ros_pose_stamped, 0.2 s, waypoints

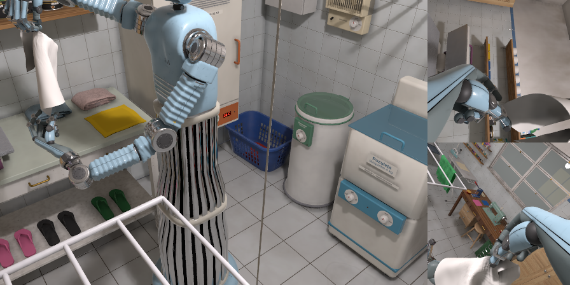R 472 -76 1627, 0 0 -100, 86 50 0, 0, tips 15 69 127, 20 83 125, 5 86 126, -11 90 122, -28 93 106. L 500 -81 1335, -55 -45 70, -64 77 -1, 21, tips 17 -57 128, 16 -120 127, 7 -70 82, -9 -63 72, -20 -61 63. Camera 740 1179 1996, -49 -67 -56, -80 60 -1
right_pose: {position: {x: 0.4721, y: -0.0764, z: 1.6268}, orientation: {x: -0.499, y: -0.867, z: 0.002, w: 0.000}}
right_gripper: {position: 0.0000}
right_thumb: {thumb_x: 0.0152, thumb_y: 0.0693, thumb_z: 0.1271}
right_index: {index_x: 0.0201, index_y: 0.0835, index_z: 0.1246}
right_middle: {middle_x: 0.0054, middle_y: 0.0861, middle_z: 0.1257}
right_ring: {ring_x: -0.0110, ring_y: 0.0902, ring_z: 0.1223}
right_little: {little_x: -0.0279, little_y: 0.0927, little_z: 0.1063}
left_pose: {position: {x: 0.5004, y: -0.0806, z: 1.3345}, orientation: {x: 0.127, y: -0.363, z: 0.317, w: 0.867}}
left_gripper: {position: 0.0213}
left_thumb: {thumb_x: 0.0171, thumb_y: -0.0573, thumb_z: 0.1275}
left_index: {index_x: 0.0164, index_y: -0.1204, index_z: 0.1272}
left_middle: {middle_x: 0.0069, middle_y: -0.0698, middle_z: 0.0818}
left_ring: {ring_x: -0.0090, ring_y: -0.0628, ring_z: 0.0718}
left_little: {little_x: -0.0204, little_y: -0.0608, little_z: 0.0631}

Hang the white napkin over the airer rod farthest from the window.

right_pose: {position: {x: 0.4715, y: -0.0759, z: 1.6268}, orientation: {x: -0.498, y: -0.867, z: 0.002, w: 0.000}}
right_thumb: {thumb_x: 0.0170, thumb_y: 0.0808, thumb_z: 0.1249}
right_index: {index_x: 0.0213, index_y: 0.0768, index_z: 0.1220}
right_middle: {middle_x: 0.0060, middle_y: 0.0829, middle_z: 0.1240}
right_ring: {ring_x: -0.0110, ring_y: 0.0908, ring_z: 0.1223}
right_little: {little_x: -0.0278, little_y: 0.0926, little_z: 0.1062}
left_pose: {position: {x: 0.4892, y: -0.0889, z: 1.3485}, orientation: {x: 0.130, y: -0.361, z: 0.317, w: 0.867}}
left_gripper: {position: 0.0153}
left_thumb: {thumb_x: 0.0161, thumb_y: -0.0606, thumb_z: 0.1270}
left_index: {index_x: 0.0164, index_y: -0.1170, index_z: 0.1272}
left_middle: {middle_x: 0.0071, middle_y: -0.0690, middle_z: 0.0818}
left_ring: {ring_x: -0.0092, ring_y: -0.0628, ring_z: 0.0719}
left_little: {little_x: -0.0197, little_y: -0.0609, little_z: 0.0632}
